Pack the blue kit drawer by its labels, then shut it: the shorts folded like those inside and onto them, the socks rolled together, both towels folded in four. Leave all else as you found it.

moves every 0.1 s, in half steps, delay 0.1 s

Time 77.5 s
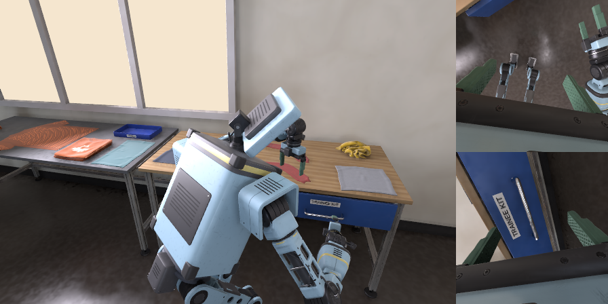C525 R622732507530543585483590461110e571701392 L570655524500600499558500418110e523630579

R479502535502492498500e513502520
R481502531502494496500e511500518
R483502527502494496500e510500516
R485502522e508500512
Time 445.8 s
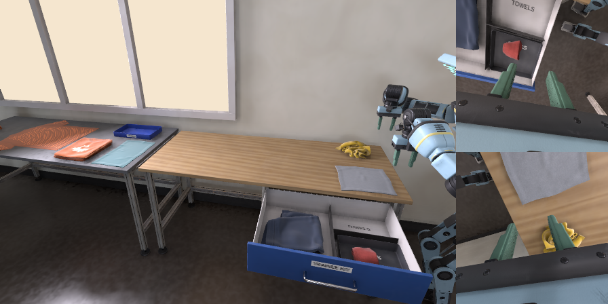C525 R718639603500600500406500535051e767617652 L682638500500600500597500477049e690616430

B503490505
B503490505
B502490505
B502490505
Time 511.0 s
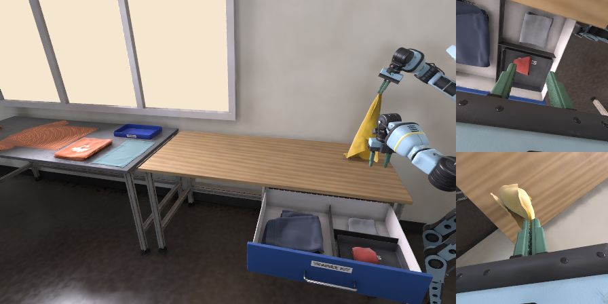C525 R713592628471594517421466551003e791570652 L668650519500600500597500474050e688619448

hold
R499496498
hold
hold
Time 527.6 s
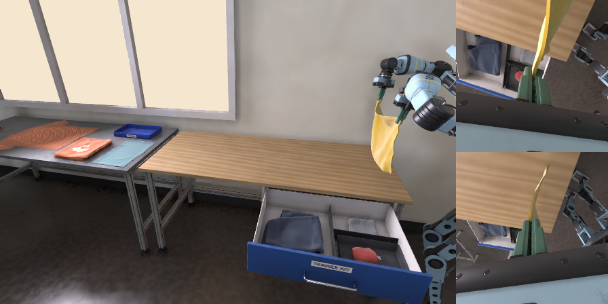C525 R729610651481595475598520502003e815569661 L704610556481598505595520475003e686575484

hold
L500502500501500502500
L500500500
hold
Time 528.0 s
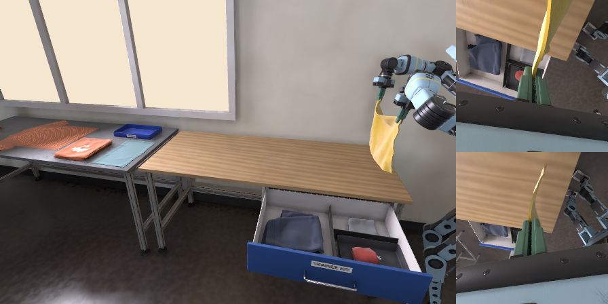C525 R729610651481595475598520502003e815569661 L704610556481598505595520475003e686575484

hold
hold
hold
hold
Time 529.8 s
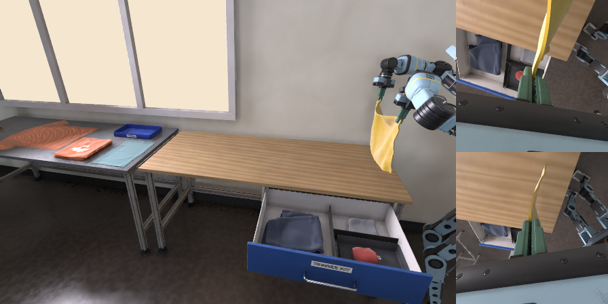C525 R729610651481595475598520502003e814571662 L704611556481598505595520475003e685577485

R498550504498500497500e482606535 L495546503499500498500e473584529
R498554504e480614532 L497552502e473592529
R500548500e483606525 L500548500e478584528
R503542498e484598520 L503544498e483572525
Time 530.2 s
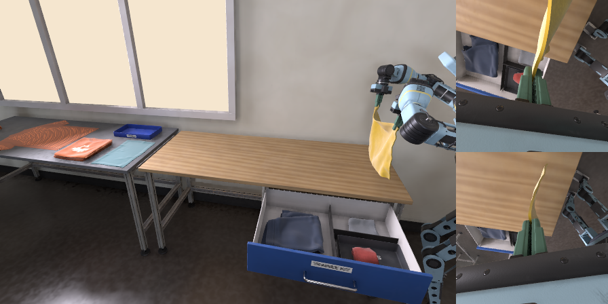C525 R728623652483595474598518502003e810595669 L703623557482598504595518475003e679597490

R502538499e483588515 L503540498e487556517
R502538499499500503500e481586512 L502538499e492542510
R502534499e480584510 L502534499e494536506
R502522499501502502500e475576506 L502524499501498502500e495530508
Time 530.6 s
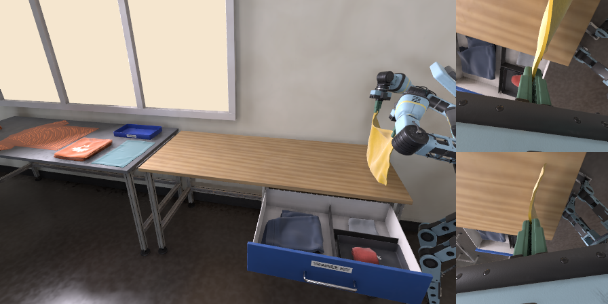C525 R729631652482595474598519501003e806615671 L704631557482598505595519475003e677608493

R502508499e475554502 Le499514506
R502500499e486526500 L502500499501500502500
hold
hold
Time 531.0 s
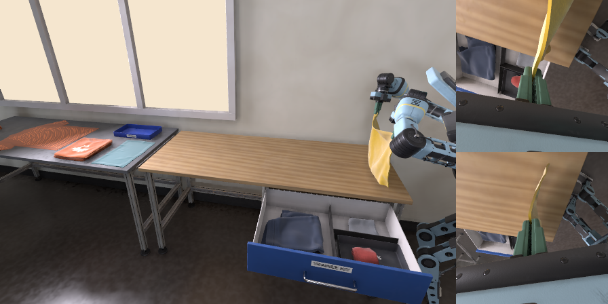C525 R729632651481595475598520501003e803622672 L704632556481598505595520475003e677610493

hold
hold
hold
hold
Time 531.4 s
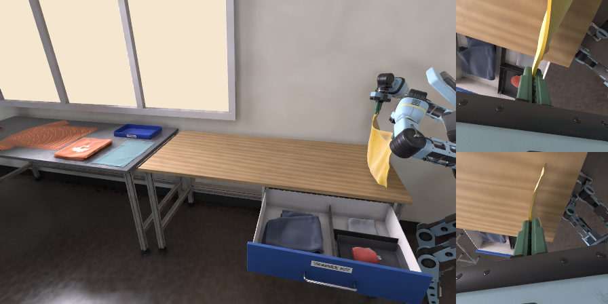C525 R729632651481595475598520501003e803622672 L704632556481598505595520475003e677610493

hold
hold
hold
hold
R499510503500502500500 L497508499e502494496
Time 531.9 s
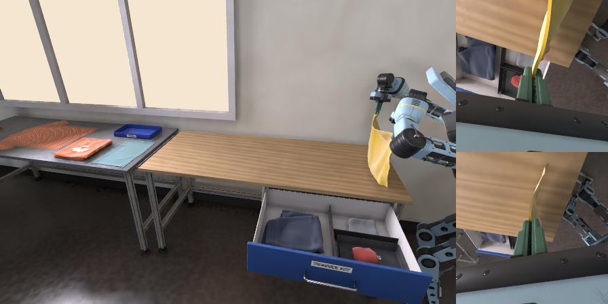C525 R729632651481595475598520501003e803622672 L704632556481598505595520475003e677610493

R498520504500506500500e511502503 L496518500e501496490
R496524505498508501500e517500504 L494522499e500500488
R496524505498510501500e514500503 L494524499500500500500e498498482
R493528507500512500500e511506503 L490526499e500494481
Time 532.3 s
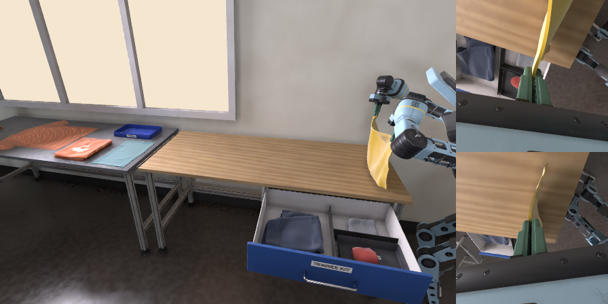C525 R728637652480595476598520496003e806623672 L703637556481598505595520475003e676609490

R488530507500512500500 L486528500e501492478
R480532510499512503500 L479530501501500502500e501490476
R473532510500510504500 L474528504500500504500e503488482
R468532513500510504500 L467528507500500504500e502490480
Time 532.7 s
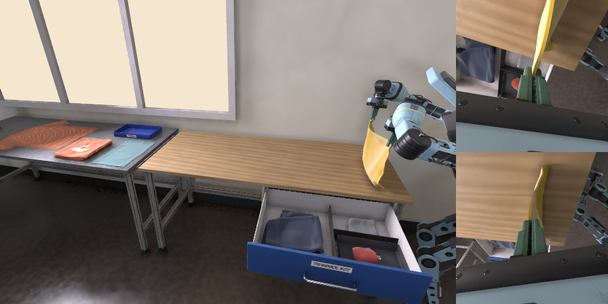C525 R724644654476595477597521488003e806625673 L698644557479598505594521475003e677607486

R464528513500510504500 L463528509502500503500e503490482
R461528513500508504500 L460526508503500505500
R460528511500506504500 L460526508501500506500
R460524511500506504500 L460526508501500506500
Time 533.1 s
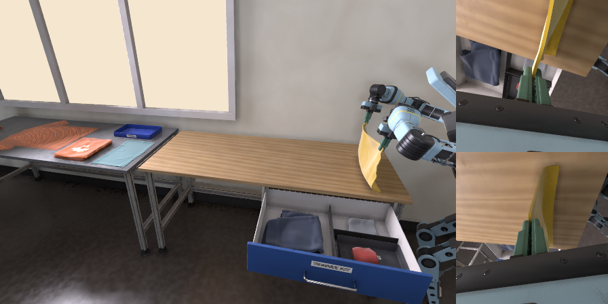C525 R717649657473594479596524482003e803627672 L691649558477597506594524475003e677607483

R461524513501506506500 L459524509
R460524511 L461524510502500503500
R460524511500502504500 L461524510501500506500
R461524510501502506500 L460524511501500506500
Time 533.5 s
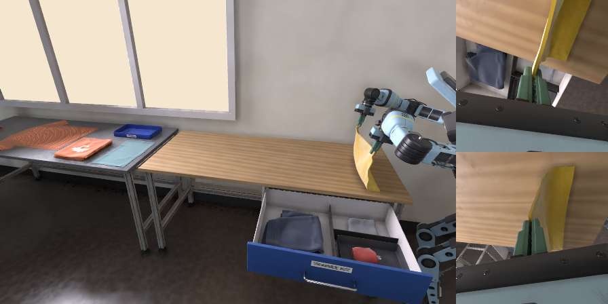C525 R707655660469593480594527480003e796630670 L681655561473596507593528475003e676612483

R462526512501502506500 L460524511501500506500
R461526510501500506500 L461524510501500506500e498508497
R460526511501502506500 L461526510501500506500
R459524509501502506500 L461524510501500506500
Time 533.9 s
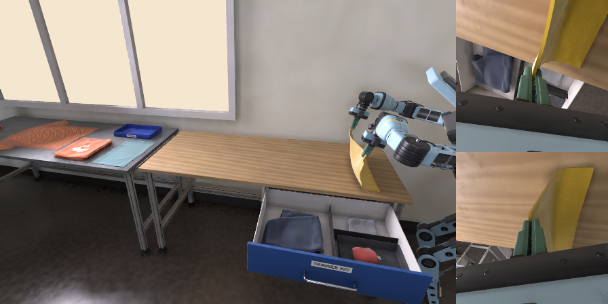C525 R698661662465592481593531479003e791633668 L672661563469595507592532475003e675614483

R460526508501502506500 L461526510503500505500
R461526510501500506500 L461526510503500505500
R460526511501500506500 L461526510501500506500
R460524511501502506500 L461524510501500506500
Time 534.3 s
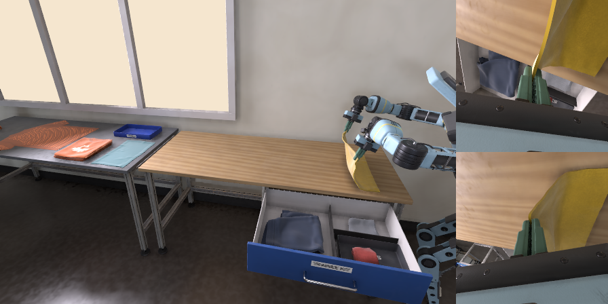C525 R689667665461590482591535480003e784635665 L663666565466594509590535476003e674618483

R461524510501502506500 L461524510503500508500
R463524509500502507500 L463524509503500508500
R466524510 L466522510501500506500
R470522509501500506500 L470520509501500506500
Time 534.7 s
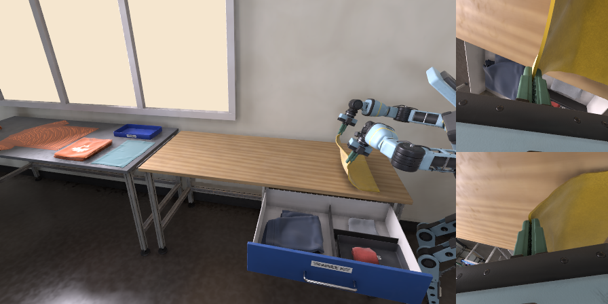C525 R681672667458589483590539479003e778637661 L655672568462592510589539476003e674621485

R473518505501500506500 L472518508
R477516505500502504500 L477516505500500504500
R480514506500502504500 L480514506500500504500
R483512503 L484512505502500503500
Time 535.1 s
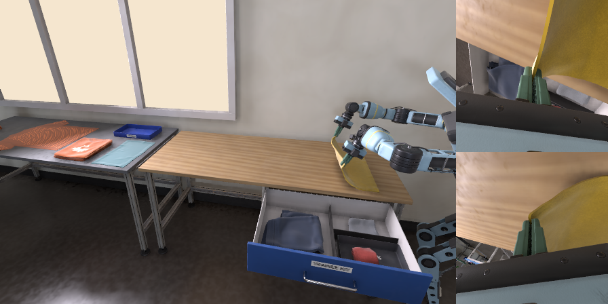C525 R676676668454587483588542478003e774639658 L649676569459591510588542477003e674624486

R486508504502500503500 L488510503502500503500
R492504503 L493506500
hold
hold
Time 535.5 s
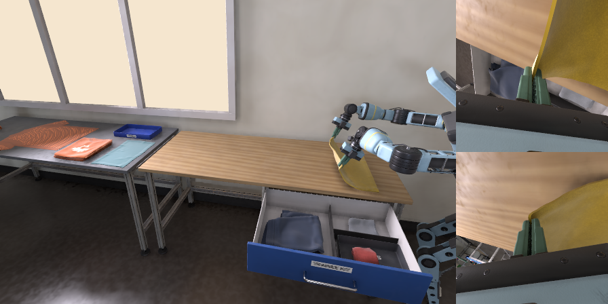C525 R674677669453587484588543479003e773639657 L648677569458590511587544477003e674624486

hold
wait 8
R506500499 L506500499
R514502496500498500500 L512500497
R521502496502496499500 L520500494
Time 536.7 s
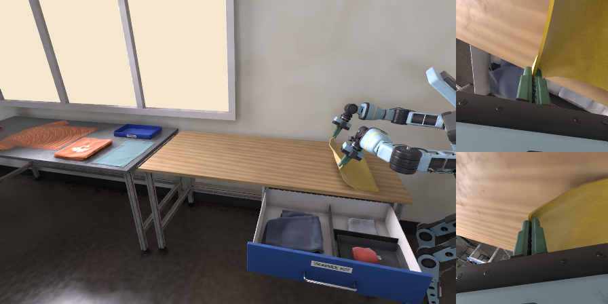C525 R675677668454587484588543480003e775640658 L649677569458590511587544477003e674625485

R524502497502496499500 L525502494499500498500
R529504494501494497500 L528504492
R532506491502494496500 L532504491499500498500
R539506490503494498500 L539506490501500497500
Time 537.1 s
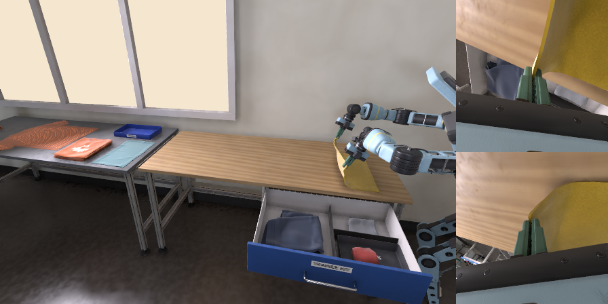C525 R682678667456588484589542484003e780641662 L655678567459591510587542477003e674625484

R543506490503492498500e538502523 L542506488500500496500
R543508490502490496500 L541508486
R542510488504490495500 L540510489498500497500
R542514488504490495500 L540512489
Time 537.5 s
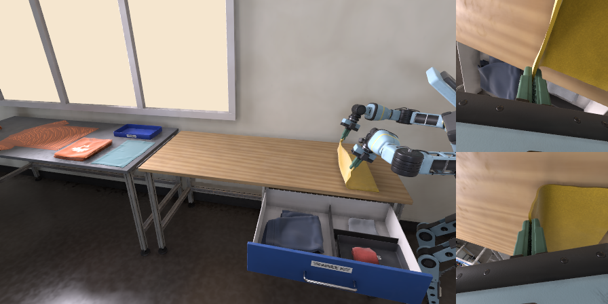C525 R691680664459590484591540491003e789642666 L664680565461592510589540476003e674626483

R543514490504490495500 L542512488500500496500
R541516491504490495500 L542516488500500496500
R540518489505490497500 L540518489500500496500e500502500
R539522490505490497500 L538522488498500497500
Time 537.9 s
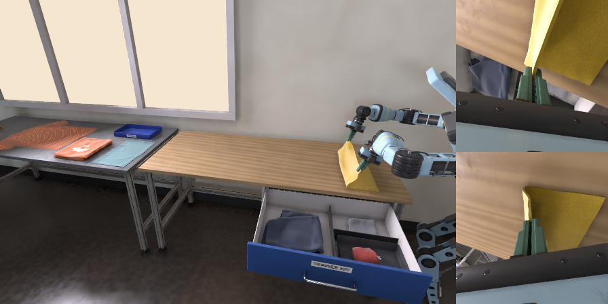C525 R700684661463592484593537499003e797644669 L674683562464593509590537476003e674627482

R538524493504490495500 L536522489498500497500
R537526491504490495500 L536526489500500496500
R536528489505490497500 L534526490500500496500
R534528490507490496500e528500506 L532528491500500496500
